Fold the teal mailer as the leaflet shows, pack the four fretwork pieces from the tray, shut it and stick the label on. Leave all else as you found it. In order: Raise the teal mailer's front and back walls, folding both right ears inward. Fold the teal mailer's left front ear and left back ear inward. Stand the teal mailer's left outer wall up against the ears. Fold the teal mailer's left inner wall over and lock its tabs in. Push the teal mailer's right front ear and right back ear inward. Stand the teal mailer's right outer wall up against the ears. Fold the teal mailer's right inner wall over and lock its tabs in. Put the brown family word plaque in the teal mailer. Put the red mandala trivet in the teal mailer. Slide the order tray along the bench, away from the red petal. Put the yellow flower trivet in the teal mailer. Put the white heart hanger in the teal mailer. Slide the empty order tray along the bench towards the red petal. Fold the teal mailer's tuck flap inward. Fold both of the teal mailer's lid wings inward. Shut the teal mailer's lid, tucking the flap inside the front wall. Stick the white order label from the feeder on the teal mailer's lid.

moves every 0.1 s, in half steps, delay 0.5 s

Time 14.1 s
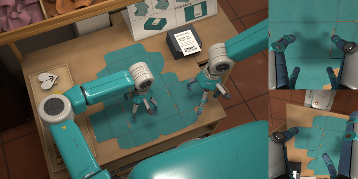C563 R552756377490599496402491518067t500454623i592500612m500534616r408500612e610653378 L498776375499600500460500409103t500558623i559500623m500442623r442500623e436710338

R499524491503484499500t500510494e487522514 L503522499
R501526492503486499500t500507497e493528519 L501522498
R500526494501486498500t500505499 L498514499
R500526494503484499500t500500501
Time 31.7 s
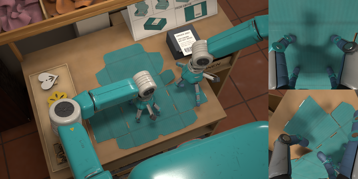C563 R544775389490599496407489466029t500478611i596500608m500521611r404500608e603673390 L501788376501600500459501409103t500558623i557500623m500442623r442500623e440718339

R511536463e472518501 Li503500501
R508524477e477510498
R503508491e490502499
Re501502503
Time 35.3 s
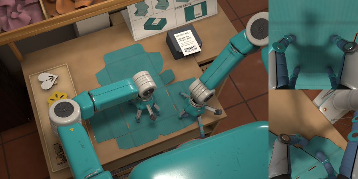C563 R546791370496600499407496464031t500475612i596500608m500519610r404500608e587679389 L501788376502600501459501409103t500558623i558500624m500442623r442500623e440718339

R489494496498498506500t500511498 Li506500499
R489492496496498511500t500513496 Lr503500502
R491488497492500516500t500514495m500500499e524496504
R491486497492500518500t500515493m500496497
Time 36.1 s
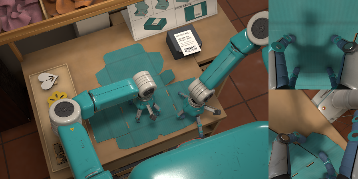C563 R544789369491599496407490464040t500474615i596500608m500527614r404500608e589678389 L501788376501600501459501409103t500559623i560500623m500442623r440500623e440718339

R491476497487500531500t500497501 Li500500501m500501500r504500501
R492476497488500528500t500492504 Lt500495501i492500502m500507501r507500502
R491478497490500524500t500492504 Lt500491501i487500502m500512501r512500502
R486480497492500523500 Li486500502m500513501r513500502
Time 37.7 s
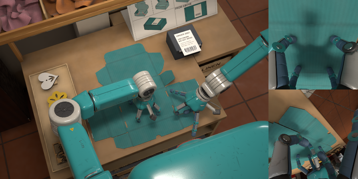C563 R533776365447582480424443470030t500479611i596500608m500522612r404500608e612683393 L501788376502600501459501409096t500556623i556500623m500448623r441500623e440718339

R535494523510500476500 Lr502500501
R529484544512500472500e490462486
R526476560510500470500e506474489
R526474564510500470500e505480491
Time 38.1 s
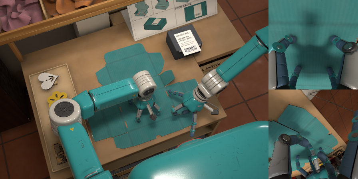C563 R535776366454587482419451468030t500479611i596500608m500522612r404500608e608678392 L501788376502600500459501409096t500556623i556500623m500447623r441500623e440718339

R517478567509500475500e499490496
R493488574505500487500
R477498579
R469500582
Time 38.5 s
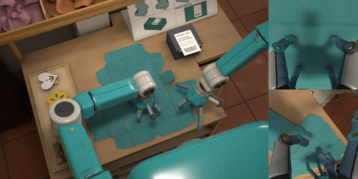C563 R542773374472596490411470465030t500478611i596500608m500522611r404500608e606670389 L501788376501600500459501409097t500557623i556500623m500446623r441500623e440718339

R467498582
R467498582e477536511
R475500567e478528507
R486500535
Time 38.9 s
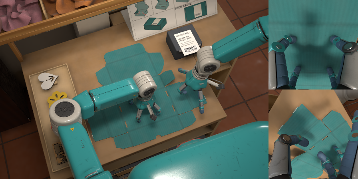C563 R541771393484598494408482464030t500478611i596500608m500522611r404500608e606672390 L501788376501600501459501409097t500557623i556500623m500446623r441500623e440718339

R496498511500500500500
hold
hold
R500500500
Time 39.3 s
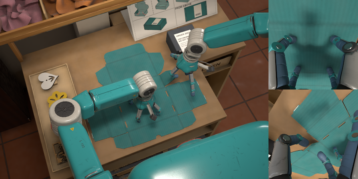C563 R535771407484598494408482464030t500478611i596500608m500522611r404500608e603680392 L501788376501600501459501409097t500557623i556500623m500446623r441500623e440718339

hold
R498500499
hold
hold
R500498500
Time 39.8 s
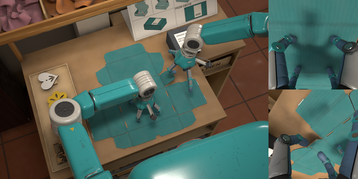C563 R535771408484598494408482464030t500478611i596500608m500522611r404500608e602681392 L501788376501600501459501409097t500557623i556500623m500446623r441500623e440718339

hold
hold
L497522497
L497526497
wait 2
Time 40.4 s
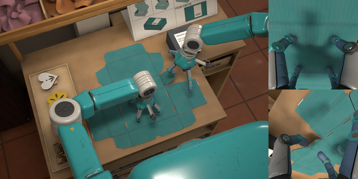C563 R535771408483598494408482464030t500478611i596500608m500522611r404500608e602681392 L501788376501600501459501409097t500557623i556500623m500446623r441500623e440718339

R510508472502502494500
R520514441503504491500
R524516430504504489500e483466488
R526516431504504489500e476464485
R525520428503502491500e473470486
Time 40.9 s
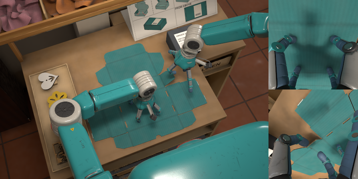C563 R535771408483598494408482464030t500478611i596500608m500522611r404500608e602681392 L501788376501600501459501409097t500557623i556500623m500446623r441500623e440718339

R524526426502502494500e469478487
R524528426501500496500e462484487
R524530426499500496500e468498493
R519538433e475522504
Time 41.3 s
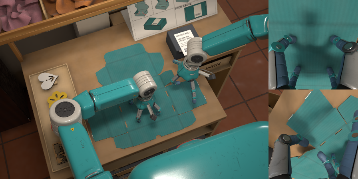C563 R540774394491600497406491466030t500478611i596500608m500522611r404500608e599674390 L501788376501600501459501409097t500557623i556500623m500446623r441500623e440718339

R515544444e473534505
R505538466500500500500e475528504
R498528489e483526505
R494524500
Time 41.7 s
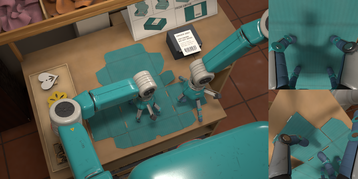C563 R545781377495600499406495467030t500478611i596500608m500522611r404500608e592670387 L501788376501600501459501409097t500557623i556500623m500446623r441500623e440718339

R494522500
hold
R501506503
hold
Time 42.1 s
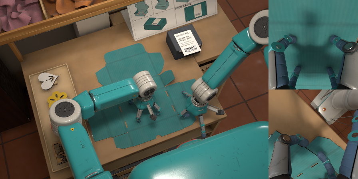C563 R547789369495600498406495467030t500478611i596500608m500522611r404500608e587676388 L501788376501600501459501409097t500557623i556500623m500446623r441500623e440718339

Rt500499501
R499506502m500501503
R492506499m500502503
R484506497
R479504495t500499502m500504504
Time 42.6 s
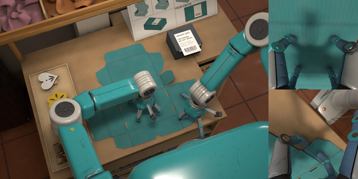C563 R546791369495600498406495467029t500479610i596500608m500521609r404500608e586679389 L501788376501600501459501409097t500557623i556500623m500446623r441500623e440718339

R477504494m500505505
R480506495t500502502m500506505
Rt500505501m500506504
Rt500507500m500507504
Rt500508500
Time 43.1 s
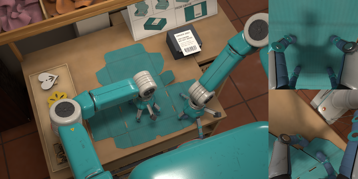C563 R545791368495600499406495467028t500477610i596500608m500518609r404500608e584679388 L501788376501600501459501409097t500557623i556500623m500446623r441500623e440718339

R488508498t500510500m500508504
R486504497t500511499
R486502497t500511499m500508504
R486498497t500512498
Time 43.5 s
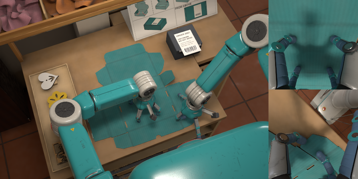C563 R544791368496600499406496467033t500473612i596500608m500519610r404500608e583679388 L501788376501600501459501409097t500557623i556500623m500446623r441500623e440718339

R486496497t500513497m500506503
R486494497497500509500t500514495
R486490497495500515500t500515493m500502500
R488486498493500519500t500516492m500497498
R488486498493498519500t500516490m500495497
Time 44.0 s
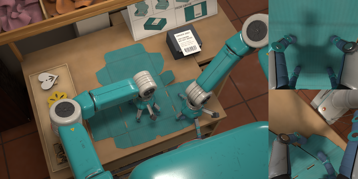C563 R544790368496600499406496467037t500473614i596500608m500524613r404500608e584678388 L501788376501600501459501409097t500557623i556500623m500446623r441500623e440718339

R486488497t500517489
Rt500517488m500497498
Rt500517488m500498499
R485496499499500504500
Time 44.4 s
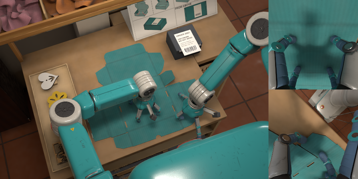C563 R544789368489599497406489468040t500473616i596500608m500527614r404500608e588678389 L501788376501600501459501409097t500557623i556500623m500446623r441500623e440718339

Rt500515490
hold
hold
hold
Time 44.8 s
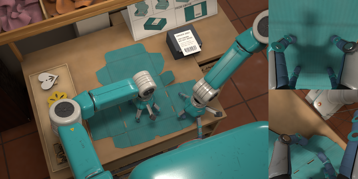C563 R544788367485599495407485468032t500477612i596500608m500522611r404500608e591678390 L501788376501600501458501409098t500557623i556500622m500446623r440500623e440718339

R482492498496500511500
R480486497494500517500
R480484495493500519500
R479484495493500521500t500511495
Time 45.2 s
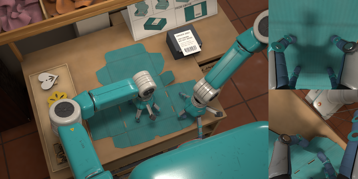C563 R544788367485599495407484468029t500479610i596500608m500522611r404500608e592678390 L501788376501600501458501409098t500558623i556500622m500446623r440500623e439718339

R479486495493500521500t500509497
R480488495493500519500t500506500
R482490496494500517500t500502504
R484490497494500517500t500497508
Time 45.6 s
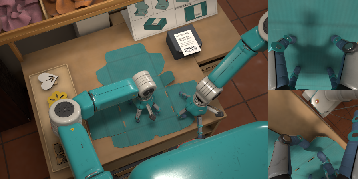C563 R543785367477597493408476470027t500482607i596500608m500522611r404500608e597678391 L501788376501600501458501409099t500558623i556500622m500446623r439500623e439718339

R484488497493500521500t500493510
R484484497491500525500t500490512
R480484495492498523500t500488513
R477488494493498519500t500487512
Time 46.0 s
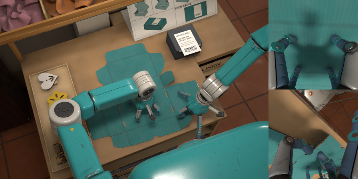C563 R540781366463592488413461472017t500491600i596500608m500522611r404500608e606680392 L501788376501600501458501409099t500558623i556500622m500446623r439500623e440718339

R475490493496500511500t500486512
R475494493t500484512
R477500494t500484511
R480506497t500483510
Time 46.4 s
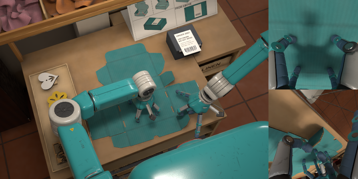C563 R538778365450585484419447473021t500487605i596500608m500522611r404500608e615683393 L501788376501600501458501409099t500558623i556500622m500446623r439500623e439718339

R484498499t500495502
R486494497t500500499
R482498496t500504497
R480500495501500496500t500506496
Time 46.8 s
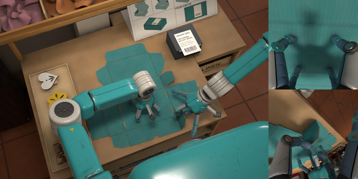C563 R533776363446583482422443474034t500474616i596500608m500522611r404500608e614685393 L501788376501600501458501409099t500558623i556500622m500446623r439500623e440718339

R499498502504500489500t500507496e466470495
R524496510507500481500t500507496
R537496515507500479500t500506497
R538496518506500477500t500504497
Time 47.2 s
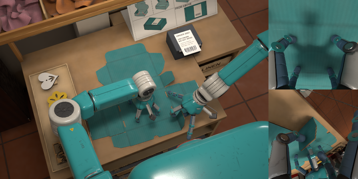C563 R530776362446582482422443474039t500469616i596500608m500522611r404500608e611687394 L501788376501600501458501409099t500558623i556500622m500446623r439500623e440718339

R534488535507500473500e477446479
R530480555510500472500t500501500e490452480
R531476564510500470500t500499501e499464485
R530476561508500471500e501478490
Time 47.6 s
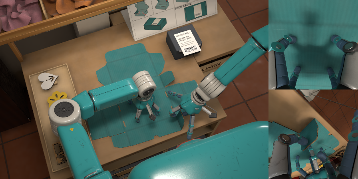C563 R533776364456589486416454472031t500477612i596500608m500522611r404500608e605678392 L501788376501600501458501409099t500558623i556500622m500446623r439500623e440718339

R517484538504500482500e502488494
Re499496497
R501498503501500498500
hold
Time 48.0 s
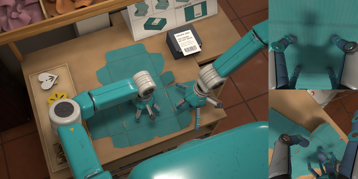C563 R542772376478597494407477470029t500479611i596500608m500522611r404500608e602668388 L501788376501600501458501409099t500558623i556500622m500446623r439500623e440718339

R500500500
Rt500494505i497500503m500506505r503500503
Rt500483511i489500508m500521513r511500508
Rt500464513i481500512m500535513r518500512
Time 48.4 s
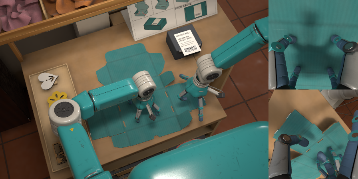C563 R543770379483598495406483469030t500478611i596500608m500522611r404500608e603666387 L501788376501600501458501409099t500558623i556500622m500446623r439500623e440718339

Rt500458507i480500512m500540507r520500512
Rt500469501
Rt500483498m500518498
Rt500494498m500509498
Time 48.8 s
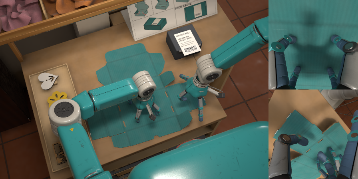C563 R543771379483599495406483469044t500471617i593500611m500529617r407500612e602666387 L501788376501600501458501409099t500558623i556500622m500446623r439500623e440718339

hold
Rt500503499i499500499m500501498r499500498
Rt500509502i493500502m500490503r505500501
Rt500526506i483500505m500483505r517500505
